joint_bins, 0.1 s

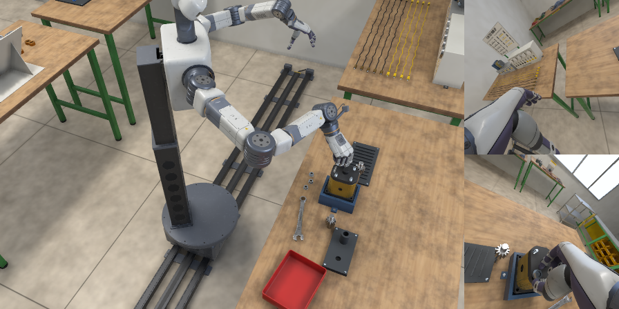R joints 76 65 -82 99 47 -90 96, 567 -450 184, 1 1 -100, 48 -88 -1, 12, tips 15 28 124, 15 66 126, 6 42 73, -10 40 65, -22 40 59. L joints 69 44 -52 108 52 -93 49, 590 205 298, 0 0 -100, -100 0 0, 96, tips 15 12 123, 21 -106 124, 4 -106 125, -13 -107 122, -28 -104 102. Torso joints 816. Base. Camera 9 -1438 1372, 9 68 -73, 99 -17 -3

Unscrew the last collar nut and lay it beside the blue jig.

130 115 128 110 137 107 159 27 128 130 128 128 126 128 128 129 129 128 128 128 129 128 129 128 128 128 128 128 128 128 255 128 128 128 128 128 128 128 128 128 128 128 128 128 128 128 128 128 128 128
